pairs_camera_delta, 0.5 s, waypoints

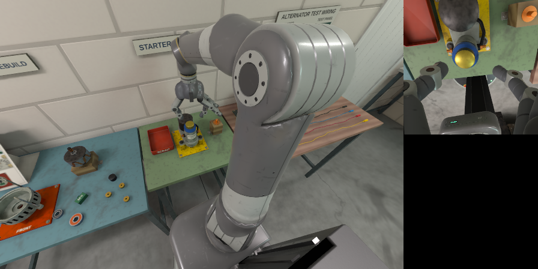R -47 -90 707, 1 65 76, 99 -13 10, 72, tips 0 -49 176, 30 123 159, 0 46 178, -30 124 157. Camera 721, 0 -64 -76

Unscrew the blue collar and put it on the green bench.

position x=-10 y=+5 z=+3 rotation rx=+0.0 ry=+2.2 rz=+3.4 grip=+1 thumb thumb_x=+0 thumb_y=-1 thumb_z=+0 index index_x=+0 index_y=+2 index_z=-2 middle middle_x=+0 middle_y=+0 middle_z=+1 ring ring_x=+0 ring_y=+0 ring_z=+0
